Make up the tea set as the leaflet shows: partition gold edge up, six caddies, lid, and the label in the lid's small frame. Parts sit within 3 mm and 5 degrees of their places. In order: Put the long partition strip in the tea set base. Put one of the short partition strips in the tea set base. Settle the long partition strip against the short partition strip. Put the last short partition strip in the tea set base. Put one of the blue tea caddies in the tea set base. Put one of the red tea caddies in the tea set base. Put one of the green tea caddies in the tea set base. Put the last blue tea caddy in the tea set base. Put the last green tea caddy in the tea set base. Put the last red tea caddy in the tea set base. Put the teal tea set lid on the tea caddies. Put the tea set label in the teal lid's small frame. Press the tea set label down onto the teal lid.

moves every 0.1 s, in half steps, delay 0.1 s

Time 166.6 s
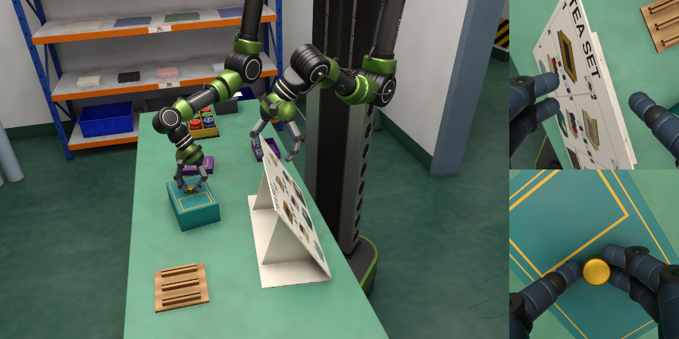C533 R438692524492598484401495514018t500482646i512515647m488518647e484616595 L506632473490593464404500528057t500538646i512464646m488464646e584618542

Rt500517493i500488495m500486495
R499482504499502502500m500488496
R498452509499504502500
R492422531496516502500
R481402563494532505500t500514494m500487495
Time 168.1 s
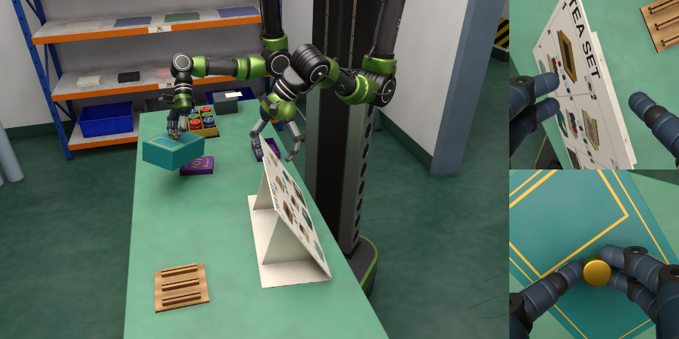C533 R420666574465593487453495588013t500484644i512513646m488516647e514619617 L506632473490593464404500528057t500538646i512464646m488464646e584618542

R453494634491576508500
R453492634492576507500
R452490636492576507500
R450490637494576505500
R450490637494576505500
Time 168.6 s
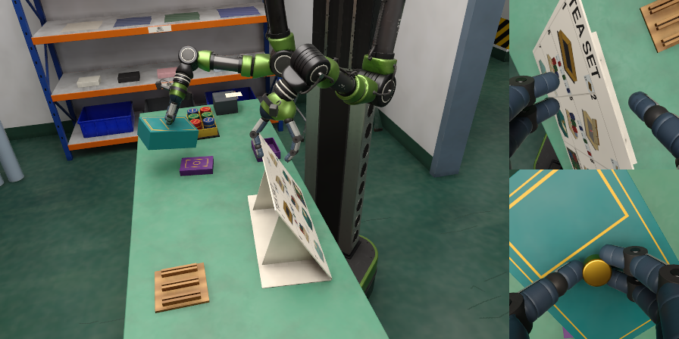C533 R410664602458591502505500600013t500484644i512513646m488516647e521618613 L506632473490593464404500528057t500538646i512464646m488464646e584618542

R449488636492576507500
R449488636491576506500
R449488636491576506500
R449490636491576506500
R448490638491576506500
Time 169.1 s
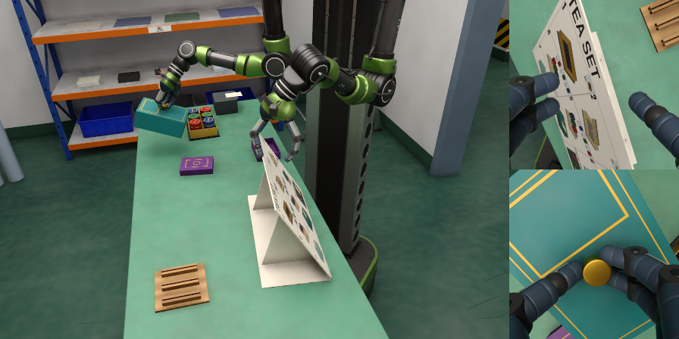C533 R400662630461590518555508583013t500484644i512513646m488516647e515619610 L506632473490593464404500528057t500538646i512464646m488464646e584618542

R449490636489576504500
R448490638489576504500
R449492636488576503500
R449494636487574500500
R448494633485574496500
